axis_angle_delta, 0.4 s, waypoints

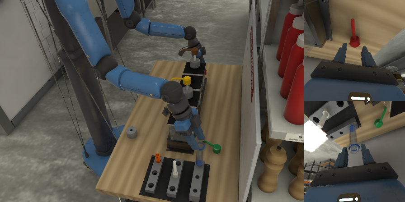R 580 -417 176, 41 -11 -91, 26 96 0, 42. L 520 258 55, 34 3 -94, -8 100 0, 46. Base. Camera 656 -1042 920, -26 71 -65, 96 26 -10

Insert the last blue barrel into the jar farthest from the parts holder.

right position: 0.0 0.0 -0.1; gripper: 1.3
left position: 0.0 0.0 0.0
base: 0.0 0.0 0.0
